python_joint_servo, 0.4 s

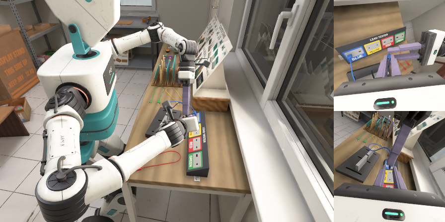R joints 103 74 -111 121 -45 28 -75, 456 -121 135, 32 82 -47, 93 -17 33, 25. L joints 105 14 -94 85 -62 66 48, 453 -99 155, -4 -47 -88, -32 -83 46, 11. Torso joints 224. Base. Camera 337 -744 657, 4 79 -61, 100 -6 0
right.servo_j([1.800, 1.287, -1.944, 2.103, -0.792, 0.491, -1.315])
right.gripper.move(0.025)
left.servo_j([1.841, 0.248, -1.636, 1.476, -1.087, 1.155, 0.844])
left.gripper.move(0.011)
torso.move(0.224)
base.move(0.000, 0.000, 0.000)

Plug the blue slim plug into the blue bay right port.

right.servo_j([1.785, 1.336, -1.924, 2.098, -0.765, 0.537, -1.363])
left.servo_j([1.873, 0.270, -1.634, 1.509, -1.082, 1.178, 0.872])
left.gripper.move(0.000)
